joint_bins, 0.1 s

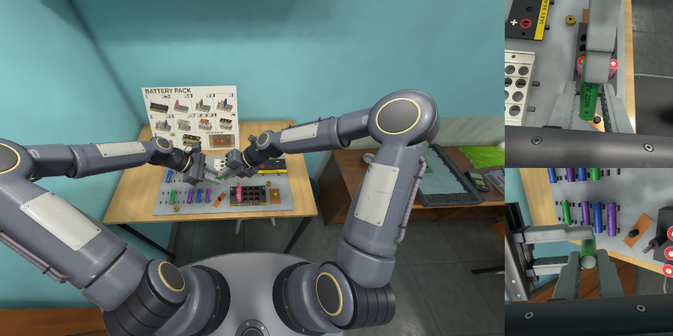R joints -1 45 25 105 16 26 3, 431 91 165, -1 71 -70, 1 -70 -71, 17. L joints 38 38 37 109 4 41 -99, 435 117 146, 1 -70 -71, -100 -1 0, 26. Torso joints 538. Base. Camera 46 -1 742, 58 -2 -81, -3 -100 0

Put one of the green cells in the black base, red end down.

128 128 128 128 128 128 128 0 128 128 128 128 128 128 128 66 128 128 128 128
